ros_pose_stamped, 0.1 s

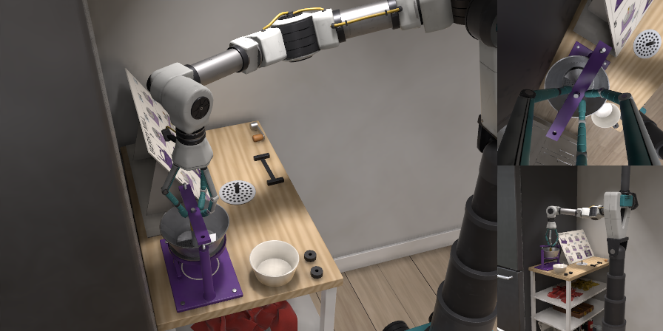R 680 -162 185, 3 -2 -100, -100 4 -3, 24, tips 0 -25 199, 10 11 197, -10 11 197. Base. Camera 857 849 1109, -23 -75 -62, -95 32 -4
pose: {position: {x: 0.6799, y: -0.1618, z: 0.1854}, orientation: {x: -0.691, y: 0.722, z: -0.018, w: 0.004}}
gripper: {position: 0.0241}
thumb: {thumb_x: 0.0000, thumb_y: -0.0254, thumb_z: 0.1993}
index: {index_x: 0.0104, index_y: 0.0109, index_z: 0.1972}
middle: {middle_x: -0.0101, middle_y: 0.0109, middle_z: 0.1968}
base: {forward: 0.0000, left: 0.0000, turn_left: 0.000}

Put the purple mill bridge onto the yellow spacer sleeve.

pose: {position: {x: 0.6814, y: -0.1607, z: 0.1831}, orientation: {x: -0.685, y: 0.726, z: -0.057, w: -0.017}}
gripper: {position: 0.0100}
thumb: {thumb_x: 0.0000, thumb_y: -0.0174, thumb_z: 0.1973}
index: {index_x: 0.0118, index_y: 0.0050, index_z: 0.1968}
middle: {middle_x: -0.0151, middle_y: 0.0059, middle_z: 0.1969}
base: {forward: 0.0001, left: -0.0001, turn_left: 0.000}
